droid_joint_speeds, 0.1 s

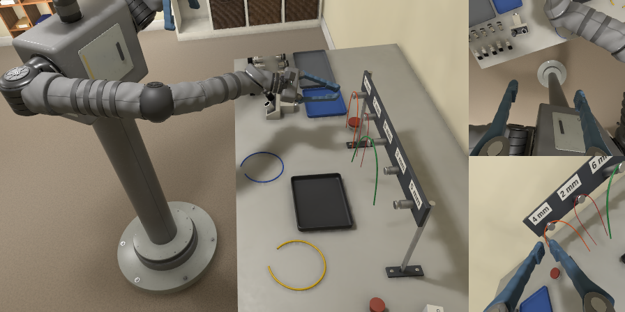R joints 88 -12 -109 60 25 -56 -34, 747 246 1040, 91 36 -23, 22 -85 -48, 11. L joints 131 42 -79 118 -94 135 -143, 303 154 1275, 0 0 -100, 2 -100 0, 124. Camera 969 -689 1752, -39 58 -71, 88 46 -11

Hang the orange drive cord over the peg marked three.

[-0.05, -0.22, -0.05, -0.49, -0.03, 0.24, -0.13, 0.91, 0.00, 0.00, 0.00, 0.00, 0.00, 0.00, 0.00, 0.00]
